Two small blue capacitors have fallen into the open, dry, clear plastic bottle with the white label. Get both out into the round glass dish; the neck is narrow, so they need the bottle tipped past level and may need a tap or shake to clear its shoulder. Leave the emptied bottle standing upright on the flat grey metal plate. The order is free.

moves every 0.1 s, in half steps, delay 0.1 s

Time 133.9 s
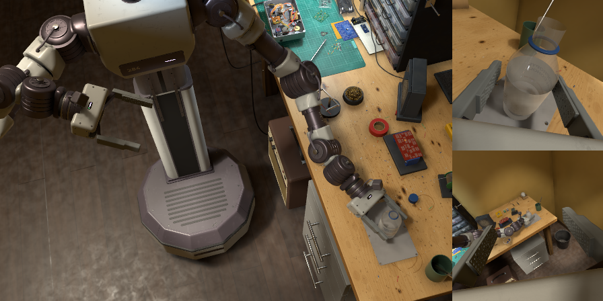C560 R436743410594529482481501402104e325762417 L594874393565530430427500432086e530826498

hold
hold
L497496505
L486490517
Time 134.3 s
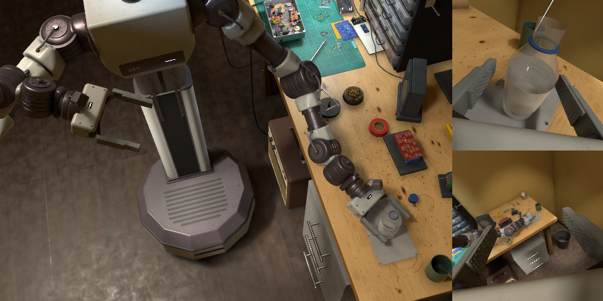C560 R436743410594529482481501402104e325762417 L594874393565530430427500432093e530826498

L472482531
L461472544
L455458551
L453444553
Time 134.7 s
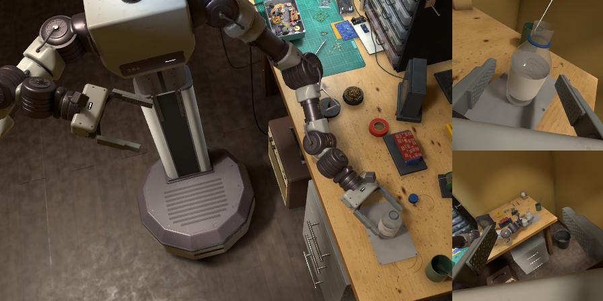C560 R436743410594529482481501402104e325762417 L587869400565530430427500432093e533825510

L453430551
L462424541
L471424530
L481432520
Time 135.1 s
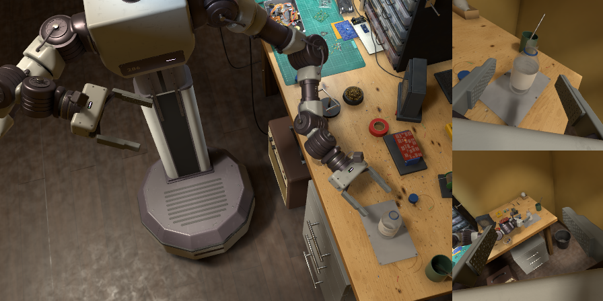C560 R436743410594529482481501402104e325762417 L579855409565530430427500432093e539820522

L489442514
L494466509
L497486503
L498496502
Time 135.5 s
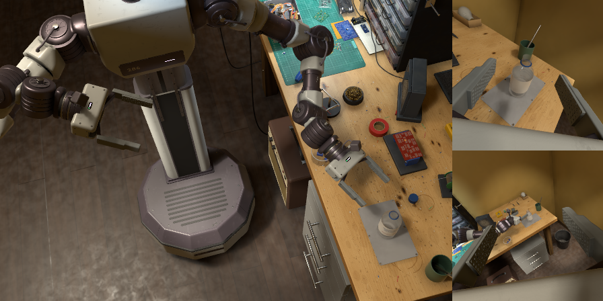C560 R436743410594529482481501402104e325762417 L578848410565530430427500432093e542816524

hold
hold
hold
hold
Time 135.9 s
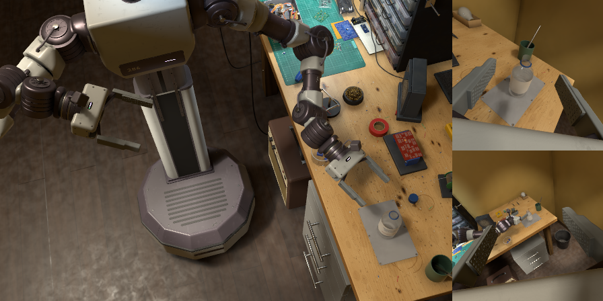C560 R436743410594529482481501402104e325762417 L578847410565530430427500432093e542816524

hold
hold
hold
hold
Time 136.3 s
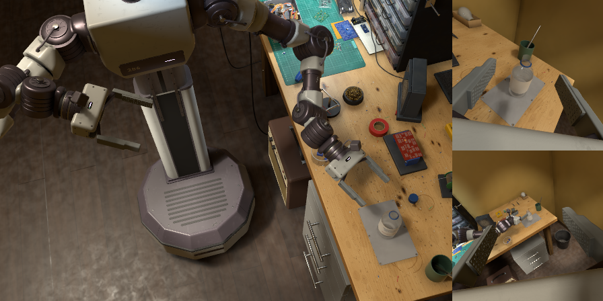C560 R436743410594529482481501402104e325762417 L578847410565530430427500432093e542816524

done
